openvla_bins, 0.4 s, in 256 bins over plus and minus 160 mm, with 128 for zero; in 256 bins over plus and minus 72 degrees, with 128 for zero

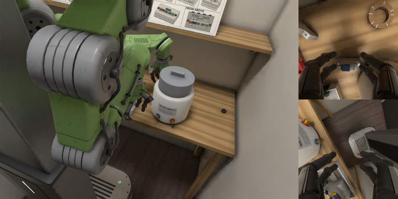R -64 48 711, -8 73 68, -68 46 -57, 58, tips 19 -37 146, 18 37 146, -18 37 147, -18 -37 146. L 72 -101 986, 5 61 79, 77 48 -42, 58, tips 18 37 146, 18 -36 147, -18 -38 147, -18 38 147. Base. Camera 1442, 8 -73 -68

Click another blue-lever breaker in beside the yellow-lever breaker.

128 128 128 128 128 128 118 128 128 128 128 128 128 128 128 128 128 128 128 128 131 129 128 128 128 117 128 128 128 128 128 128 128 128 128 128 128 128 128 128 128
